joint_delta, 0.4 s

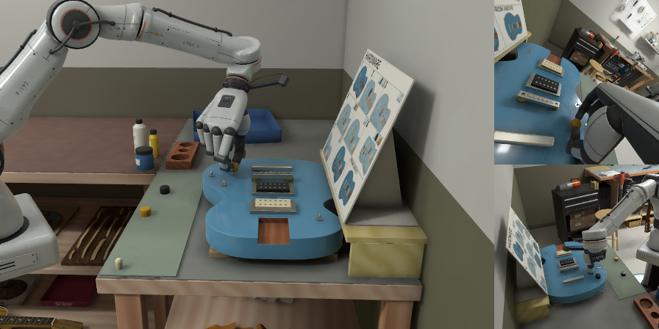R joints 9 35 73 -67 123 97, 594 -188 77, 1 0 -100, -83 -55 0, 8, tips 24 45 154, 25 85 156, 9 64 89, -14 60 80, -31 59 72. Torso joints 429. Base. Camera -5 -1145 512, 52 78 -35, 83 -56 0

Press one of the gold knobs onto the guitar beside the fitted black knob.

R499501508509486513492t501510496i502490496m500500500r500500500l501500500 B500500500
